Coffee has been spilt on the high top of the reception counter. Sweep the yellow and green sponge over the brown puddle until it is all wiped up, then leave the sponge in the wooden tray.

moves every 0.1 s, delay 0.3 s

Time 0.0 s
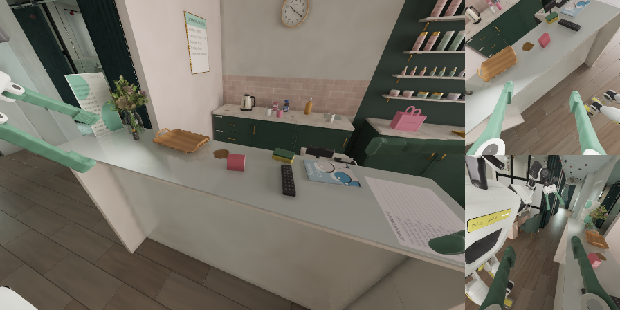C532 R560537287403522508501467594124e661564221 L431539322541576550540534415124e342518259

hold
L504502504500500497500e500505503
L511505510499499493500e498512509
L519509517499499490500e498518515
L525512522499499487500e499524520
L530513525498498485500e500531529
L537513528499498484500
L543515530499498485500
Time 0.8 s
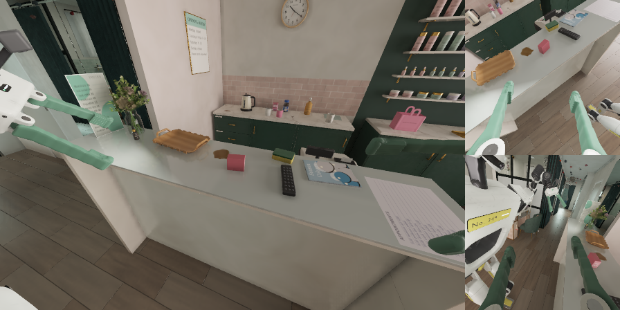C532 R560537287403522509501467594124e661564221 L437542328549572549545528415124e342523263

L544514529499498487500
L543514527499497489500e519527548
L545514527499497491500e525523550
L546513527500497493500e534520554
L547514527500496495500e537517552
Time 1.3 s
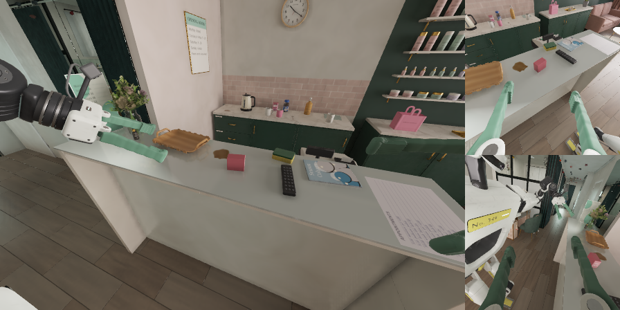C532 R560537287403522509501467594124e661564221 L458550343565559548553511416124e346538283

L548515527499496496500e539511547
L547513527499495497500e540503542
L547514526499495498500e541499538
L547514526500495499500e544498535
L547514527500495500500e547495532
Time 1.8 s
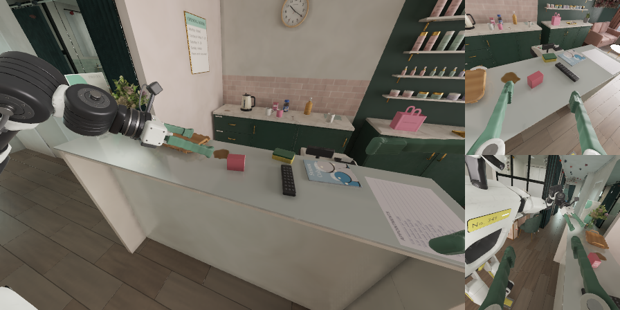C532 R560537287403522508501467594124e661564221 L483558357568553551558503419124e364548311

L547513527499494501500e548492530
L546514527499494501500
L546514526499494502500
L547514526499493502500
L547513527500493502500
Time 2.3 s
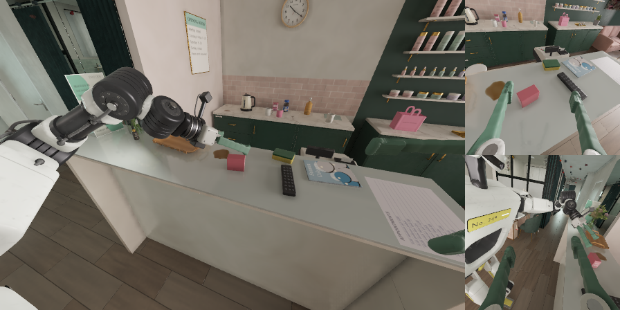C532 R560537287403522508501467594124e661564221 L509565372563554556566501424124e389546330

L546514527500493503500
L546514527499492502500
L546514527499492502500
L546515527500492502500
L545515527500491501500
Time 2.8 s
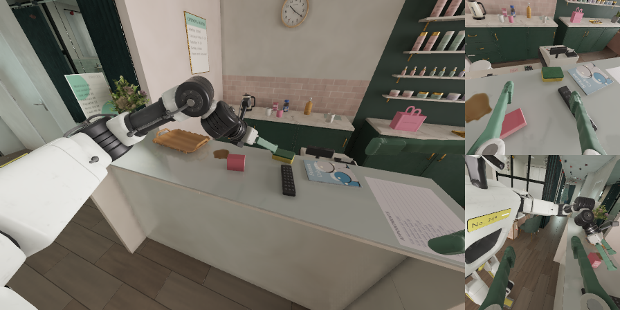C532 R560537287403522508501467594124e661564221 L535573386554558561574503433124e420547340

L543516526500490499500
L539515524500491498500
L527512518501493497500
L514507511501495497500
L505504505
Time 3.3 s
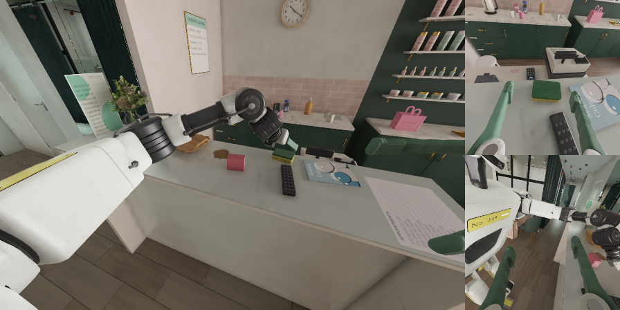C532 R560537287403522508501467594124e661564221 L557581400543561567583503444124e451546340

hold
L500500500
L500500500500500499500
hold
L500501501
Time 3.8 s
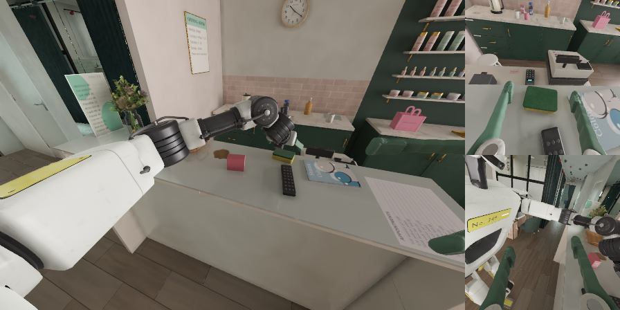C532 R560537287403522509501467594124e661564221 L565585405540559570587500451124e461547338

L503510503
L506521506500500500496
L506527508
L505527508
L503524506
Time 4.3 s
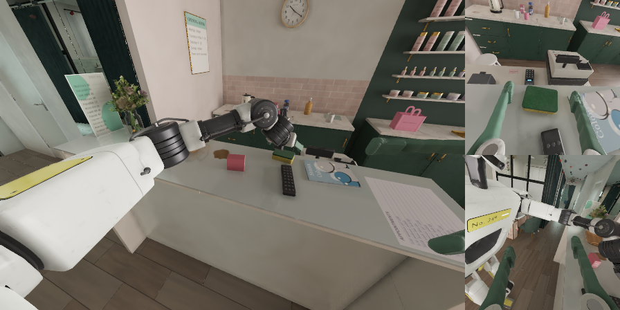C532 R560537287403522508501467594124e661564221 L566586406540559570587500451124e461548338

L502518503
L501510501
hold
hold
L500500500500501500465
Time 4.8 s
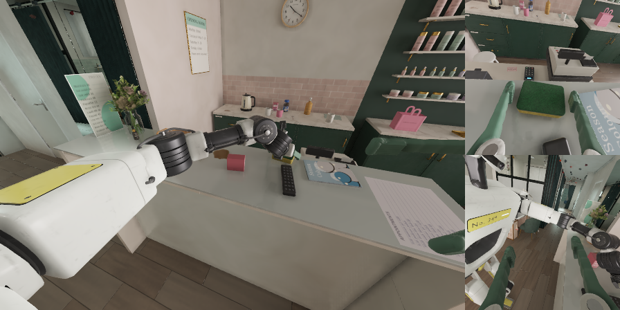C532 R560537287403522508501467594124e661564221 L568599409540559570587500451120e463554337

hold
hold
hold
hold
hold
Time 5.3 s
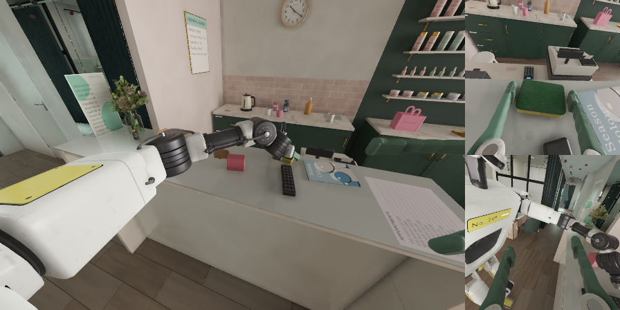C532 R560537287403522508501467594124e661564221 L568600409541559570587500450106e462555337

hold
hold
L491490503
L481480506500499500500
L467476510
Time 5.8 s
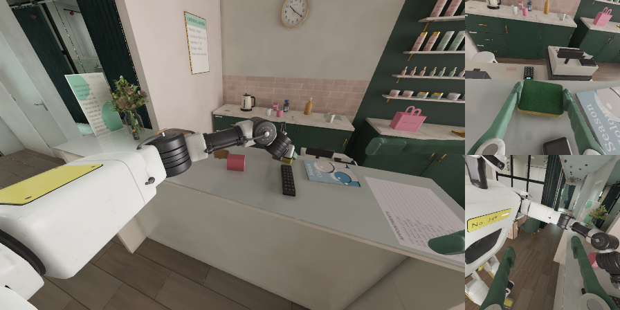C532 R560537287403522508501467594124e661564221 L568600409541559570587500450086e462555337

L457480512
L450487515
L447496516500499500500
L447501515
L448500515
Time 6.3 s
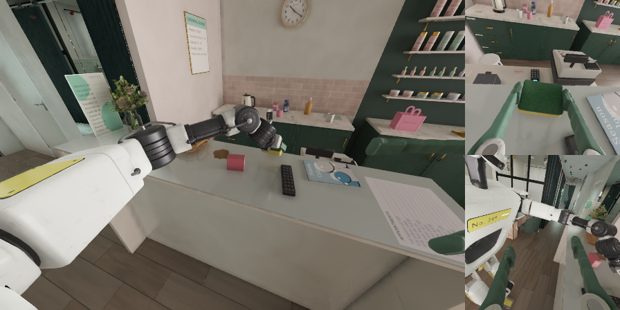C532 R560537287403522509501467594124e661564221 L552591414540559570587500451086e450551340

L448500515
L448501515
L449504515500499500500
L452508514
L465513510
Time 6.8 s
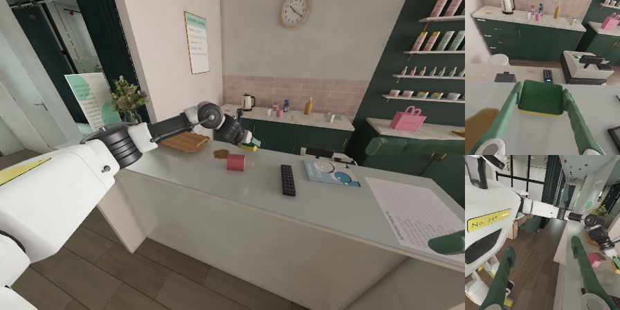C532 R560537287403522509501467594124e661564221 L526590421539558571587500451086e425552341

L480514506
L492510502
hold
hold
hold
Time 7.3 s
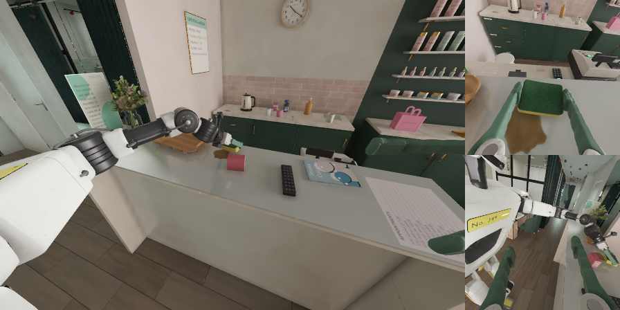C532 R560537287403522509501467594124e661564221 L505596427539559571588500452086e408555337

L500500500
hold
L500505501
L500513500
L496515494
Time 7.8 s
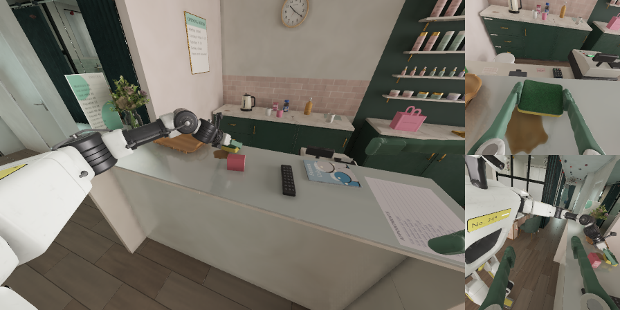C532 R560537287403522509501467594124e661564221 L504596427539559571588500452086e407556337

L489509485
L484503477
L480503473
L479502472
L480502472
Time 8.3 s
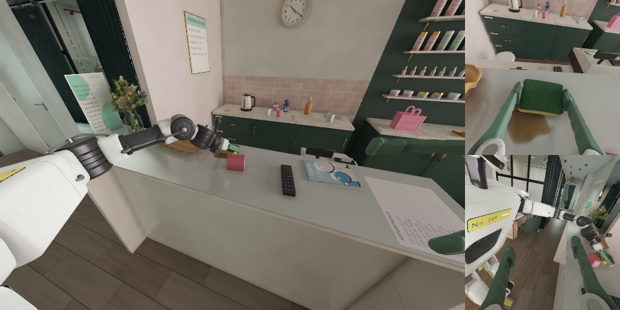C532 R560537287403522508501467594124e661564221 L501601423539558571588500452086e404558335

L478502479
L474502489
L476502503
L484502516
L495502525
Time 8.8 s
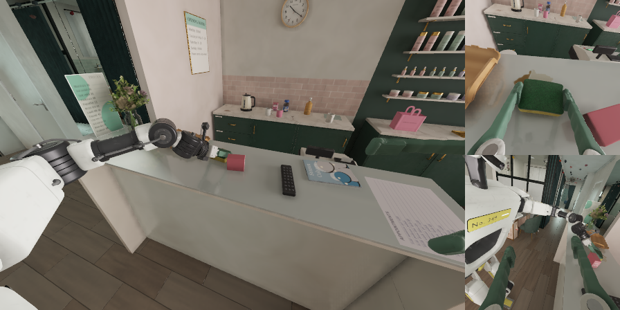C532 R560537287403522508501467594124e661564221 L490601410539558572588500452086e390559329

L507502530
L515502531
L517501531
L516501529
L514501525
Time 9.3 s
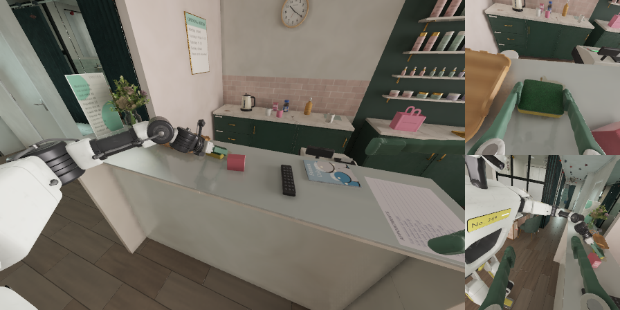C532 R560537287403522509501467594124e661564221 L486601419539558571588500452086e389559329

L510496519
L506487512
L503479506
L501476502
L501481501
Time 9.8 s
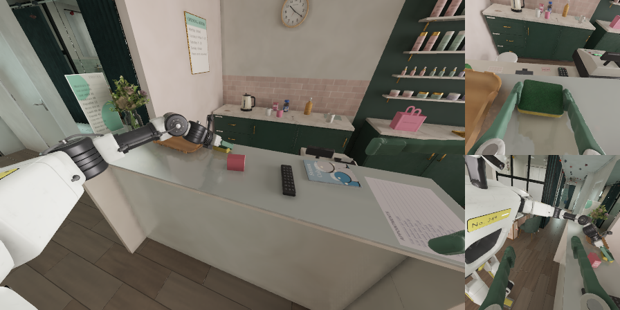C532 R560537287403522509501467594124e661564221 L493600433539559571588500452086e401558335

hold
L500499500
hold
hold
L497486501500499500500e502489502
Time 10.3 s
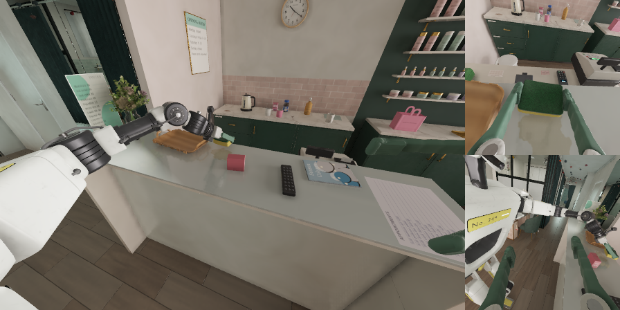C532 R560537287403522508501467594124e661564221 L494591435539559571588500452086e403554336

L492472502500498500500
L479465504500496500500
L466468506499495500500
L455478509499495500500
L448491510500496500500
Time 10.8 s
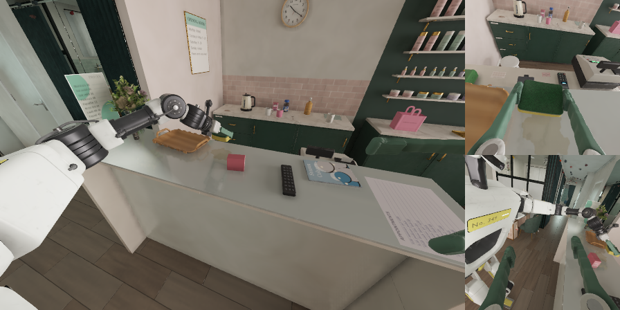C532 R560537287403522508501467594124e661564221 L492583435537558572589500454086e403550336

L445499511500496500500
L446500511500496500500
L447502510500496500500
L449508510500496500500
L459524508500496501500
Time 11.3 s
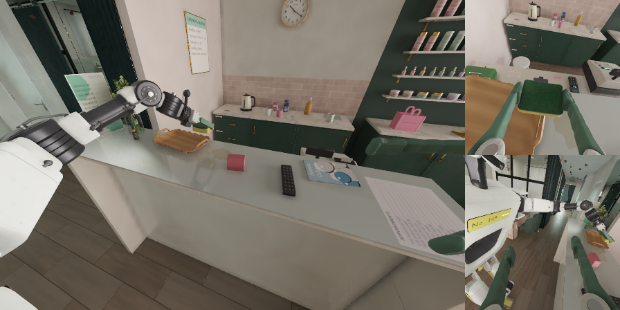C532 R560537287403522509501467594124e661564221 L468575440531559575592500461086e392546332

L471539506500496501500
L482543504500496500500
L491538502501497500500
L496528500501498500500e495507496
L499518499e498504498
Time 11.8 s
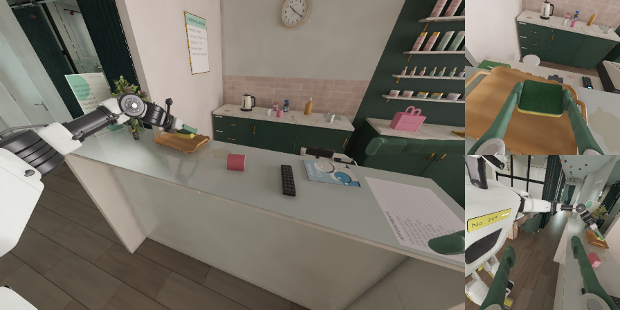C532 R560537287403522509501467594124e661564221 L443588445525559577595500469086e381550325

L500508500
hold
hold
hold
L500500500500500500528
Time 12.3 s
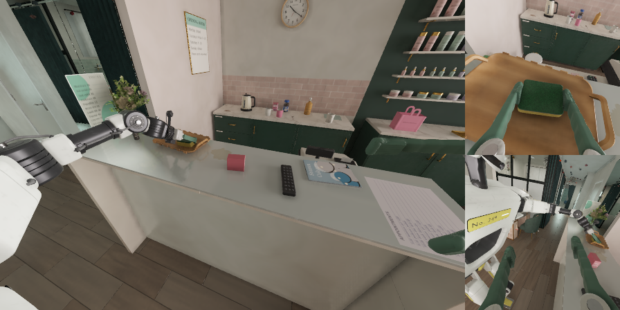C532 R560537287403522509501467594124e661564221 L442599445523559578596500471086e379555324

hold
hold
hold
hold
hold
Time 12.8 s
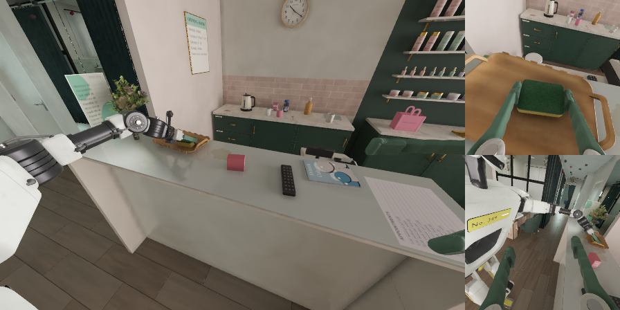C532 R560537287403522509501467594124e661564221 L442599445523559578596500471097e379555324

L500498499
L500489498
L498477495
L496466489
L495460483
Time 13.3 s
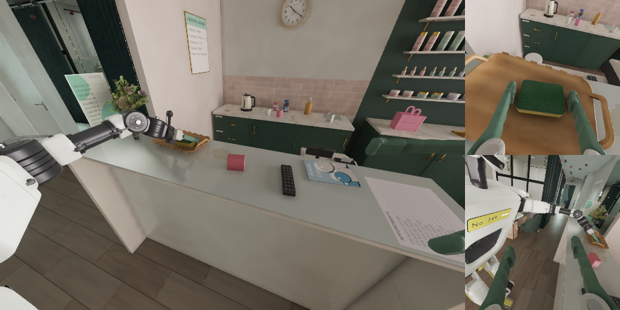C532 R560537287403522508501467594124e661564221 L442598445523559578596500471114e379555323

L493460477
L492465474
L493474478
L495484486
L498493494
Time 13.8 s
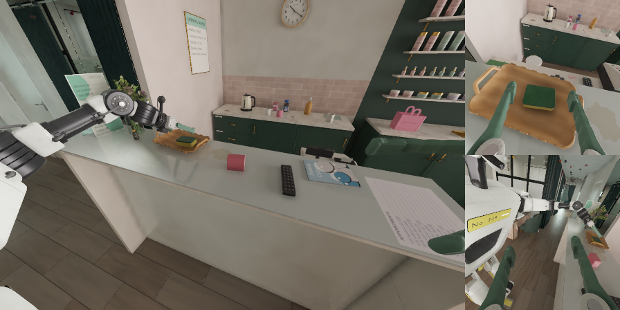C532 R560537287403522508501467594124e661564221 L439579436523558578596500471114e374548321

hold
L500500500
hold
hold
hold
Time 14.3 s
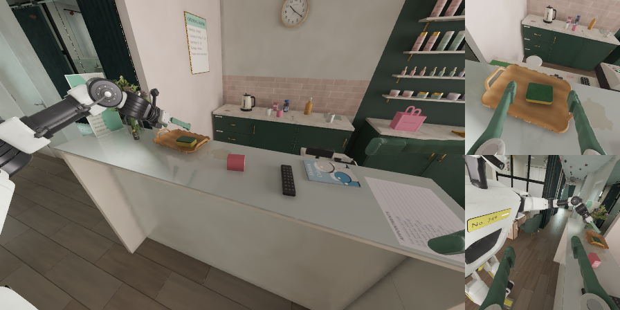C532 R560537287403522508501467594124e661564221 L437573431523559578596500471114e371545318

hold
hold
hold
hold
hold
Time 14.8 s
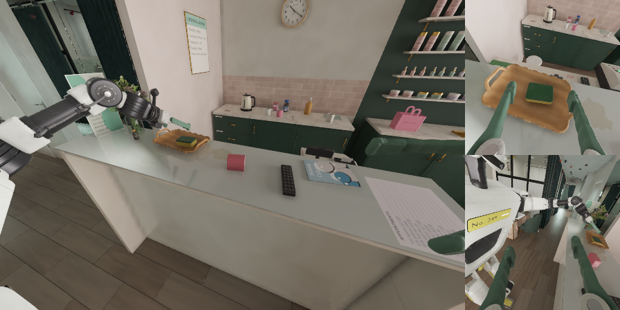C532 R560537287403522508501467594124e661564221 L437573431523559578596500471114e371545318

hold
hold
hold
hold
hold
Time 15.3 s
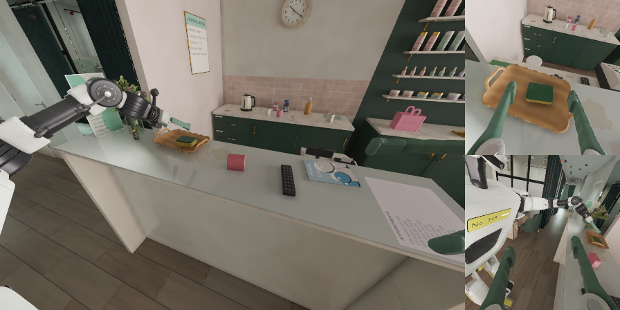C532 R560537287403522508501467594124e661564221 L437573431523559578596500471114e371545318

hold
hold
hold
hold
hold
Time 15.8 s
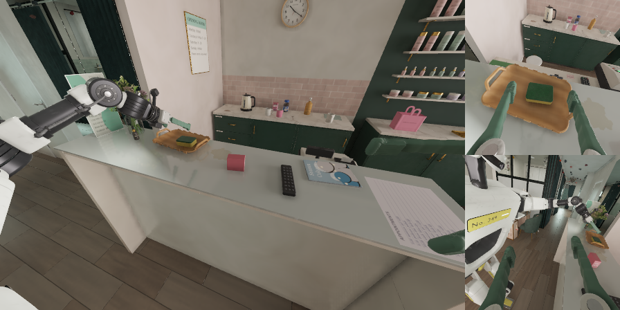C532 R560537287403522508501467594124e661564221 L437573431523559578596500471114e371545318

done
